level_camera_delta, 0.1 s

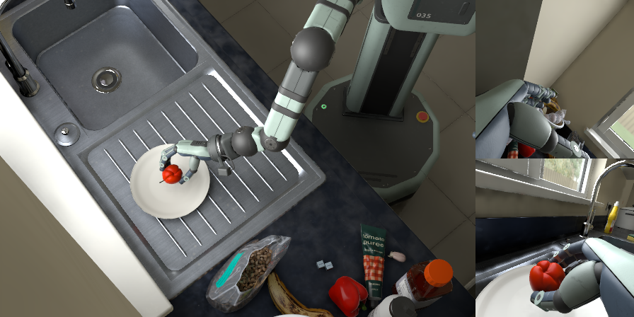R -167 1416 568, -55 68 -49, -81 -28 52, 40, tips 13 12 104, 17 65 105, 4 64 105, -10 59 102. L 475 1158 495, -99 -10 -3, -4 5 100, 81, tips 13 10 103, 18 -89 104, 3 -89 105, -11 -90 102. Camera 2399, -1 92 39, 100 1 0

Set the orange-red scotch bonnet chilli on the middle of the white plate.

R482524502500498500485t500508499i500495499m500496499r500500500 L500500500500500500500
